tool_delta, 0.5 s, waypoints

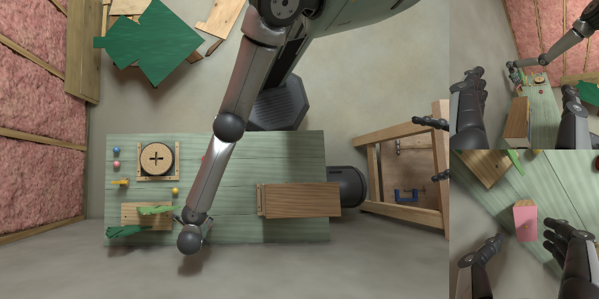R -100 1025 -192, 0 100 -1, 56 1 83, 66, tips 0 -43 145, 23 41 146, 0 41 146, -23 41 146. L 506 632 73, -99 7 -13, -10 32 94, 126, tips 0 76 145, 23 -74 147, 0 -74 147, -23 -74 147. Base. Camera 1190, 0 99 10, 100 0 0

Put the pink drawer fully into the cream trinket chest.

R499503515500500500498t500502500i500498500m500498500r500498500 L500500500 B500500500
